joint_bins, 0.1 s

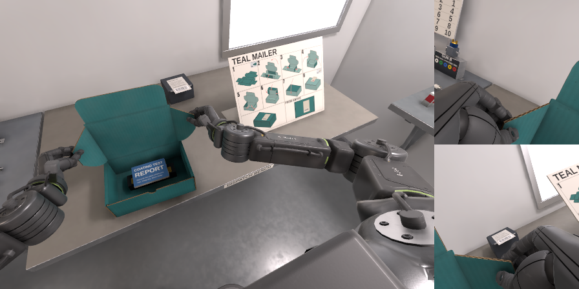R joints 41 53 -60 124 -5 -58 140, 562 -138 184, 61 65 -45, 76 -64 10, 0, tips 14 39 101, 18 48 105, 3 49 104, -11 49 102, -24 46 92. L joints 43 56 -63 126 -6 -62 144, 556 157 185, 65 -61 -45, -72 -69 -10, 0, tips 14 -37 102, 17 -48 105, 4 -46 104, -10 -44 101, -23 -46 92. Torso joints 764. Base. Camera 124 -32 581, 60 -27 -76, -41 -91 0

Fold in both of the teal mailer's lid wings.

128 128 128 128 128 128 128 0 127 127 129 128 128 128 128 128 128 128 128 128 128 128 128 127 127 128 128 126 127 129 1 128 129 129 128 128 128 128 128 128 128 128 128 128 128 128 128 128 128 128
